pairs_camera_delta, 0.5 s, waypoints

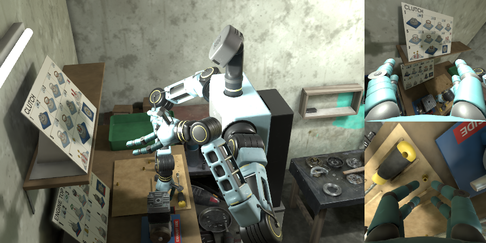R -80 352 1754, -5 80 59, -52 49 -70, 21, tips 19 -18 131, 19 19 131, -19 19 131, -19 -19 131. L -115 33 1165, -81 3 58, 40 -69 60, 112, tips 19 66 131, 19 -66 131, -19 -66 131, -19 66 131. Base. Camera 1305, -3 -83 -55

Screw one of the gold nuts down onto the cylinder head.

R: position x=+1 y=+14 z=+9 rotation rx=-0.1 ry=-0.1 rz=+0.0 thumb thumb_x=+0 thumb_y=+1 thumb_z=+0 index index_x=+0 index_y=+0 index_z=+1 middle middle_x=+0 middle_y=+1 middle_z=+0 ring ring_x=+0 ring_y=+1 ring_z=+0 | L: position x=+0 y=+0 z=+0 rotation rx=-0.1 ry=+0.0 rz=+0.1 | base forward=+0 left=+0 turn_left=+0.0
